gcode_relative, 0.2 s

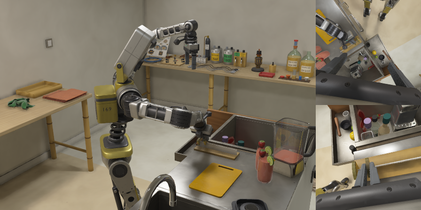R 457 -148 71, 40 41 -82, 72 -70 0, 9. L 403 -24 467, 0 0 -100, 0 100 0, 110. Base. Camera -178 -1889 956, 19 92 -35, 98 -21 -2

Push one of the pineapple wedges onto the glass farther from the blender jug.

T1 G91 G1 X2.8 Y-8.6 Z27.7 A0.0 B0.0 C-1.5 S8.8
